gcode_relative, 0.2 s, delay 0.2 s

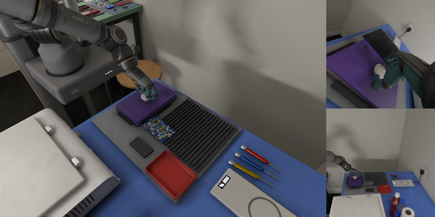R 416 100 44, 2 -1 -100, 100 -3 2, 19, tips 14 17 90, 14 61 91, 6 38 53. Base. Camera 807 -229 501, -48 51 -71, 75 67 -3

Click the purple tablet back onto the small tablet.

G91 G1 X-1.7 Y0.1 Z-2.9 A0.0 B0.0 C0.0 S4.1
